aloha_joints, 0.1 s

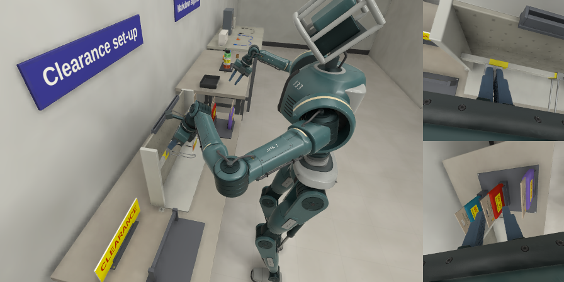R joints -11 66 25 105 -106 80 -91, 431 -490 300, 47 11 -88, -88 -7 -47, 30. L joints 75 47 -79 110 -131 79 67, 547 198 303, 57 4 -82, 6 -100 -1, 4. Torso joints 479. Base. Camera 220 861 900, 19 -76 -62, -96 -26 3
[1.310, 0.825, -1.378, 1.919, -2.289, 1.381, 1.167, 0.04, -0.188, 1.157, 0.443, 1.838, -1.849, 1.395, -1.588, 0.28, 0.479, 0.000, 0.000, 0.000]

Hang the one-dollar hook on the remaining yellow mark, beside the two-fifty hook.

[1.333, 0.791, -1.379, 1.904, -2.275, 1.403, 1.179, 0.02, -0.189, 1.156, 0.444, 1.838, -1.849, 1.395, -1.588, 0.28, 0.479, 0.000, 0.000, 0.000]
